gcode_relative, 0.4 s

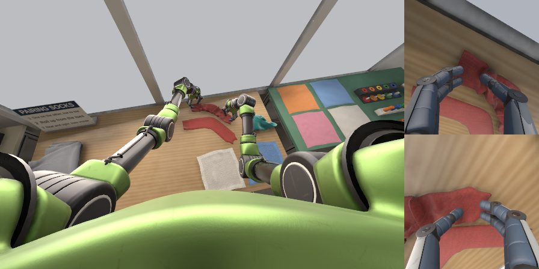R 577 -235 835, 0 0 -100, -74 -67 0, 29, tips 0 -24 146, 12 22 147, -12 23 147. L 701 -7 839, -1 0 -100, 43 -90 0, 30, tips 0 24 145, 12 -23 147, -12 -23 147. Base. Head -5 66. Camera 94 -6 1653, 40 -4 -91, -9 -100 0

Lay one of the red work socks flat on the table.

T1 G91 G1 X-0.2 Y-0.3 Z-11.4 A0.0 B0.0 C0.0 S29.9
T2 G91 G1 X0.1 Y0.2 Z-12.2 A0.0 B0.0 C0.0 S30.3
